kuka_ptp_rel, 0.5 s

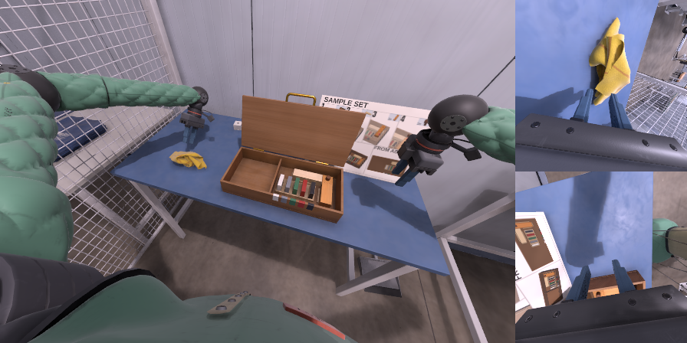R joints 75 72 -72 131 89 -96 153, 568 -347 179, 0 0 -100, -100 9 0, 40. L joints 98 53 -117 86 106 -107 -75, 724 476 73, -61 18 -77, -74 22 64, 30. Torso joints 682. Base. Head 12 48. Camera 139 15 590, 66 14 -74, 20 -98 0

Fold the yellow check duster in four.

R: PTP_REL {A1 1.67, A2 -12.97, A3 -2.01, A4 -0.26, A5 -1.25, A6 -2.33, A7 5.45}
R: GRIP(29.6)
L: PTP_REL {A1 -1.23, A2 2.27, A3 -1.60, A4 3.37, A5 -1.39, A6 3.03, A7 0.99}
SET_torso({t1 -1.3})
SET_base({forward 0.0, left 0.0, turn_left -0.05})
